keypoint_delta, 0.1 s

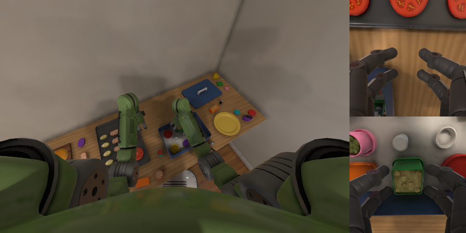R 32 743 341, 0 100 0, -89 0 -46, 51, tips 18 -34 146, 18 33 146, -18 33 146, -18 -33 146. L -216 692 328, 1 100 0, -46 0 89, 30, tips 19 23 146, 18 -23 147, -18 -23 147, -18 23 147. Base. Head 0 60. Camera 815, 0 87 49, 100 0 0

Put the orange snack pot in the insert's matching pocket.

R502486500503501503495501499t500500500i500500500m500500500r500499500 L500500500498500504502500496t500500500i500500500m500500500r500500500 B500500500
